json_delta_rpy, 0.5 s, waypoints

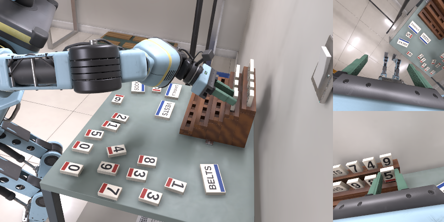R 733 -301 151, 83 -41 -38, -44 -90 1, 33. L 474 154 384, 0 0 -100, 0 -100 0, 110. Base. Camera 356 -959 594, 22 79 -58, 97 -21 8

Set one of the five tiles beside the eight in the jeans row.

{"right": {"position": {"x": 0.0, "y": -0.7, "z": -17.6}, "grip": 0.21}, "left": {"position": {"x": 0.1, "y": 0.0, "z": 0.0}}, "base": {"forward": 0.0, "left": -0.2, "turn_left": 0.0}}
